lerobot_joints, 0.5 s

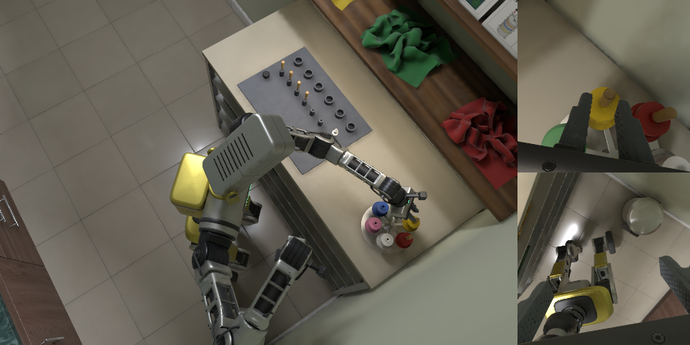R joints 141 49 -90 110 137 -112 71, 280 -189 473, 0 0 -100, 0 -100 0, 110. L joints 61 14 -45 59 -149 61 20, 711 136 163, 68 -11 -72, -17 -99 0, 25. Torso joints 464. Base. Camera 218 -345 1666, -7 32 -95, 97 24 1
{"right_j1.pos": 140.6, "right_j2.pos": 48.8, "right_j3.pos": -89.7, "right_j4.pos": 110.4, "right_j5.pos": 137.3, "right_j6.pos": -111.8, "right_j7.pos": 71.3, "right_grip.pos": 100, "left_j1.pos": 60.8, "left_j2.pos": 14.0, "left_j3.pos": -44.8, "left_j4.pos": 58.6, "left_j5.pos": -148.7, "left_j6.pos": 60.9, "left_j7.pos": 20.3, "left_grip.pos": 23, "t1.pos": 463.9, "forward.pos": 0.0, "left.pos": 0.0, "turn_left.pos": 0.0}

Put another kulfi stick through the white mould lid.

{"right_j1.pos": 140.7, "right_j2.pos": 48.8, "right_j3.pos": -89.7, "right_j4.pos": 110.5, "right_j5.pos": 137.3, "right_j6.pos": -111.8, "right_j7.pos": 71.4, "right_grip.pos": 100, "left_j1.pos": 57.6, "left_j2.pos": 29.1, "left_j3.pos": -41.3, "left_j4.pos": 83.6, "left_j5.pos": -138.7, "left_j6.pos": 87.6, "left_j7.pos": 27.7, "left_grip.pos": 23, "t1.pos": 464.5, "forward.pos": 0.0, "left.pos": 0.0, "turn_left.pos": 0.0}
